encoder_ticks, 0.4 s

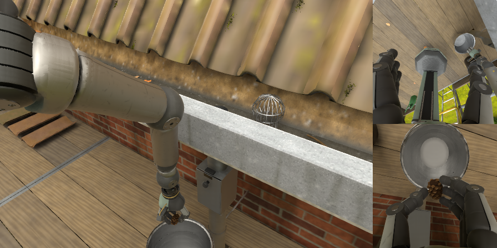R joints 47 40 -120 53 -20 -2 51, 410 -434 448, 8 -3 -100, 44 90 1, 24, tips 0 -21 145, 23 17 146, 0 21 147, -23 15 145. L joints 130 -3 -122 77 -66 46 -102, 559 -27 1086, 0 0 -100, 0 -100 0, 126, tips 0 76 145, 23 -74 147, 0 -74 147, -23 -74 147. Torso joints 707. Camera -295 -461 1352, 82 -4 -57, -9 -99 -6
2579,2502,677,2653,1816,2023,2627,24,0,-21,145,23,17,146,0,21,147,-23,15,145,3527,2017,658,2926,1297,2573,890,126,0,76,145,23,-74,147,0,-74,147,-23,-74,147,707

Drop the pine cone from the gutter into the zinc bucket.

2563,2484,680,2614,1823,2037,2625,26,0,-21,144,23,18,146,0,22,147,-23,16,145,3527,2016,657,2926,1297,2574,890,126,0,76,145,23,-74,147,0,-74,147,-23,-74,147,707
